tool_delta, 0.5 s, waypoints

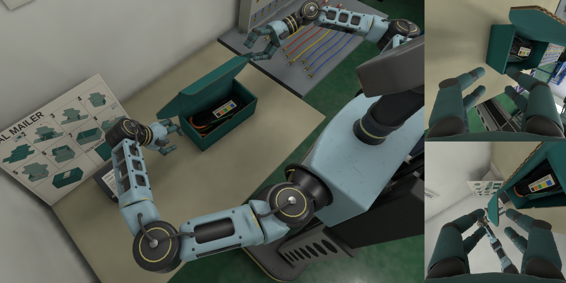R 136 629 708, -84 36 -39, 49 82 -30, 33, tips 19 -25 131, 19 25 131, -19 24 131, -19 -25 131. L -139 743 417, 46 80 40, 48 -60 65, 34, tips 19 25 131, 19 -25 131, -19 -25 131, -19 25 131. Base. Camera 1722, -1 88 48, 100 1 0

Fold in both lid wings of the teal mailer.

R514506469480492423501t500500500i500501500m500500500r500500500 L512509453512516616501t500500500i500500500m500499500r500500500 B500500500
